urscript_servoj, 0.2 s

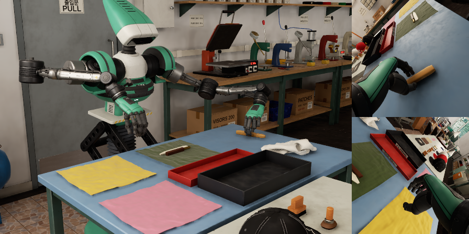R joints 54 100 -46 128 80 -52 27, 439 -336 147, 0 1 -100, 98 17 0, 40, tips 15 20 124, 21 74 126, 4 74 126, -12 75 122, -27 77 109. L joints 53 43 -28 65 87 -92 -79, 553 315 22, 1 -1 -100, -10 99 -1, 24, tips 15 -28 125, 23 -66 126, 7 -67 125, -10 -40 66, -21 -39 60. Torso joints 229. Base. Camera 1519 -1347 555, -64 73 -23, 76 65 -1
servoj([0.9442, 1.7497, -0.8041, 2.2405, 1.4010, -0.9004, 0.4680]) # right
rq_move(150) # right
set_thumb([0.015, 0.020, 0.124]) # right
set_index([0.021, 0.074, 0.126]) # right
set_middle([0.004, 0.074, 0.126]) # right
set_ring([-0.012, 0.075, 0.122]) # right
set_little([-0.027, 0.077, 0.109]) # right
servoj([0.9271, 0.7507, -0.4904, 1.1428, 1.5224, -1.5984, -1.3795]) # left
rq_move(192) # left
set_thumb([0.015, -0.028, 0.125]) # left
set_index([0.023, -0.066, 0.126]) # left
set_middle([0.007, -0.067, 0.125]) # left
set_ring([-0.010, -0.040, 0.066]) # left
set_little([-0.021, -0.039, 0.060]) # left
set_torso([0.229])
set_base([0.000, 0.000, 0.0000])

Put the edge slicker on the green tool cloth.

set_middle([0.004, 0.075, 0.126]) # right
set_little([-0.027, 0.076, 0.109]) # right
rq_move(215) # left
set_thumb([0.015, -0.033, 0.125]) # left
set_index([0.023, -0.060, 0.126]) # left
set_middle([0.007, -0.063, 0.125]) # left
